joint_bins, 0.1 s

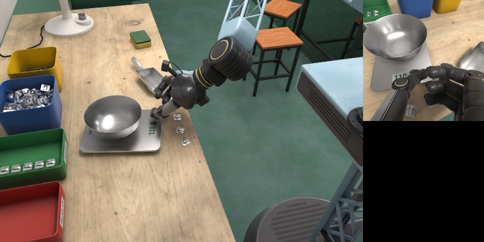R joints -15 74 70 135 38 -67 13, 269 599 43, 29 64 -71, 91 -41 0, 0, tips 0 0 176, 30 14 132, 0 15 133, -30 14 132. Torso joints 575. Camera -436 686 653, 72 -16 -68, -22 -98 0

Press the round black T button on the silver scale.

131 123 134 132 133 127 128 0 128 128 128 128 128 128 128 128 128 128 128 128 128
